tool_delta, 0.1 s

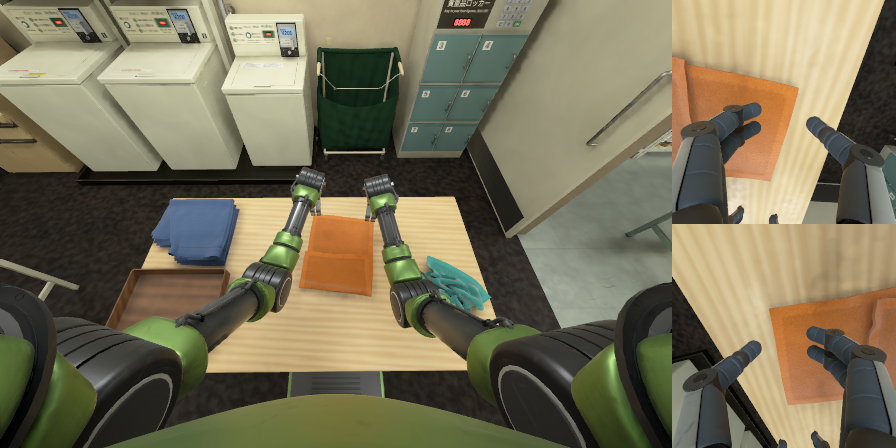R 140 786 553, 0 100 0, -17 0 -99, 50, tips 0 -34 145, 12 33 147, -12 33 146. L -80 785 581, 0 100 1, -2 -1 100, 50, tips 0 34 146, 12 -33 146, -12 -33 147. Base. Head 0 57. Camera 1687, 0 85 53, 100 0 0

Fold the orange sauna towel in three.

R500501521500500500501t500500500i500500500m500500500 L500500521500500500501t500500500i500500500m500500500 B500500500
